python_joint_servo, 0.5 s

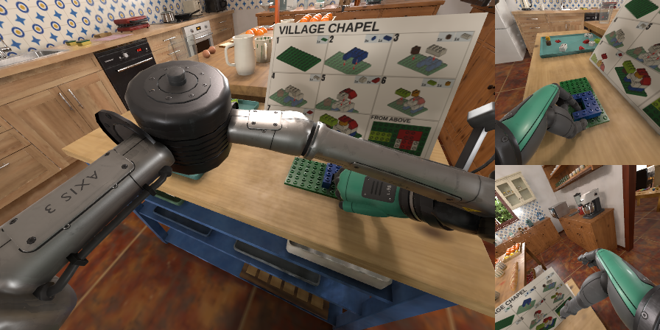R joints 43 109 32 119 -89 82 -65, 466 -318 425, 72 43 -54, 50 -86 -1, 96, tips 15 -12 123, 21 106 124, 4 106 125, -13 107 122, -28 104 102. L joints 117 -10 -101 89 -114 116 6, 514 -96 24, 57 -9 -81, -16 -99 0, 9, tips 17 -30 124, 15 -63 126, 7 -45 63, -10 -43 56, -22 -41 51. Torso joints 108. Base. Head 16 26. Camera 228 25 336, 68 25 -69, 26 -96 -9
right.servo_j([0.757, 1.904, 0.555, 2.076, -1.554, 1.433, -1.135])
right.gripper.move(0.096)
right.move_thumb(0.015, -0.012, 0.123)
right.move_index(0.021, 0.106, 0.124)
right.move_middle(0.004, 0.106, 0.125)
right.move_ring(-0.013, 0.107, 0.122)
right.move_little(-0.028, 0.104, 0.102)
left.servo_j([2.038, -0.170, -1.765, 1.545, -1.995, 2.018, 0.098])
left.gripper.move(0.009)
left.move_thumb(0.017, -0.030, 0.124)
left.move_index(0.015, -0.063, 0.126)
left.move_middle(0.007, -0.045, 0.063)
left.move_ring(-0.010, -0.043, 0.056)
left.move_little(-0.022, -0.041, 0.051)
torso.move(0.108)
base.move(0.000, 0.000, 0.000)
head.move(0.278, 0.453)

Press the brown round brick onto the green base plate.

right.servo_j([0.757, 1.902, 0.554, 2.078, -1.555, 1.433, -1.134])
left.servo_j([2.050, -0.167, -1.763, 1.549, -1.984, 2.017, 0.097])
left.gripper.move(0.011)
left.move_thumb(0.015, -0.029, 0.124)
left.move_index(0.015, -0.065, 0.126)
left.move_middle(0.007, -0.043, 0.071)
left.move_ring(-0.010, -0.041, 0.064)
left.move_little(-0.021, -0.039, 0.058)
head.move(0.275, 0.454)
